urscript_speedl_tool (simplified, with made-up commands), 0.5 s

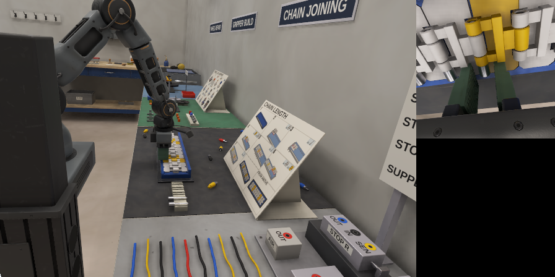R -139 413 946, 1 100 0, 20 0 -98, 22. Base. Camera 456, 3 33 94, 100 -8 0

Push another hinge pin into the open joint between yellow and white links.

speedl(in_tool([-0.025, 0.122, -0.051, 0.00, 0.00, 0.00]), a=5)
rq_move(194)
set_base([0.000, 0.000, 0.000])
